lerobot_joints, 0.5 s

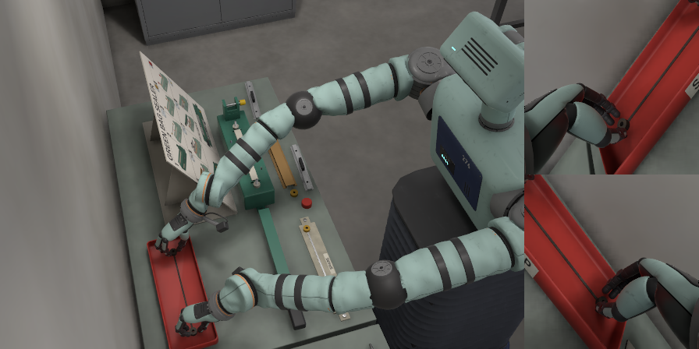R joints 91 25 -108 36 96 -25 41, 757 -136 26, 16 0 -99, 97 19 16, 15, tips 13 25 105, 18 51 105, 4 53 105. L joints 88 20 -91 35 72 -36 56, 751 85 24, 18 2 -98, -97 15 -17, 16, tips 12 -25 104, 18 -55 106, 3 -52 105. Torso joints 214. Base. Camera 732 689 1245, -16 -62 -76, -96 28 -3
{"right_j1.pos": 91.4, "right_j2.pos": 25.5, "right_j3.pos": -108.5, "right_j4.pos": 35.7, "right_j5.pos": 96.0, "right_j6.pos": -25.4, "right_j7.pos": 40.7, "right_grip.pos": 19, "right_thumb_x.pos": 13.3, "right_thumb_y.pos": 24.6, "right_thumb_z.pos": 104.6, "right_index_x.pos": 18.2, "right_index_y.pos": 51.2, "right_index_z.pos": 105.5, "right_middle_x.pos": 3.7, "right_middle_y.pos": 53.4, "right_middle_z.pos": 105.3, "left_j1.pos": 87.7, "left_j2.pos": 20.2, "left_j3.pos": -91.5, "left_j4.pos": 34.7, "left_j5.pos": 72.5, "left_j6.pos": -36.3, "left_j7.pos": 56.1, "left_grip.pos": 19, "left_thumb_x.pos": 12.4, "left_thumb_y.pos": -25.0, "left_thumb_z.pos": 104.4, "left_index_x.pos": 18.1, "left_index_y.pos": -54.6, "left_index_z.pos": 105.6, "left_middle_x.pos": 2.9, "left_middle_y.pos": -52.0, "left_middle_z.pos": 105.4, "t1.pos": 213.7, "forward.pos": 0.0, "left.pos": 0.0, "turn_left.pos": 0.0}

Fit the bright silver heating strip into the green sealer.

{"right_j1.pos": 104.4, "right_j2.pos": 39.2, "right_j3.pos": -117.6, "right_j4.pos": 69.8, "right_j5.pos": 72.0, "right_j6.pos": -30.2, "right_j7.pos": 79.5, "right_grip.pos": 32, "right_thumb_x.pos": 13.4, "right_thumb_y.pos": 20.2, "right_thumb_z.pos": 104.5, "right_index_x.pos": 18.2, "right_index_y.pos": 58.8, "right_index_z.pos": 105.5, "right_middle_x.pos": 3.7, "right_middle_y.pos": 58.2, "right_middle_z.pos": 105.3, "left_j1.pos": 92.3, "left_j2.pos": 36.6, "left_j3.pos": -92.6, "left_j4.pos": 68.0, "left_j5.pos": 64.8, "left_j6.pos": -49.5, "left_j7.pos": 79.0, "left_grip.pos": 31, "left_thumb_x.pos": 12.4, "left_thumb_y.pos": -20.6, "left_thumb_z.pos": 104.4, "left_index_x.pos": 18.2, "left_index_y.pos": -57.5, "left_index_z.pos": 105.6, "left_middle_x.pos": 3.0, "left_middle_y.pos": -58.6, "left_middle_z.pos": 105.4, "t1.pos": 213.7, "forward.pos": 0.0, "left.pos": 0.0, "turn_left.pos": 0.0}
